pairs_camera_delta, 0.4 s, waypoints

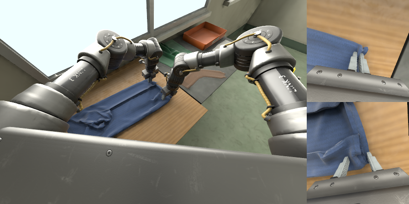R 93 -40 715, -12 44 89, 81 -47 34, 54. L -27 -167 787, -7 41 91, 81 -51 29, 7. Base. Head 6 60. Camera 618, 0 -50 -87

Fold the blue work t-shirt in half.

R: position x=-1 y=+2 z=+4 rotation rx=-0.7 ry=-0.5 rz=+0.4 grip=-8 | L: position x=-1 y=+2 z=+3 rotation rx=-0.1 ry=-0.1 rz=+0.1 grip=-1 | base forward=+0 left=+0 turn_left=+0.0 | head pan=-0.2 tilt=+0.0
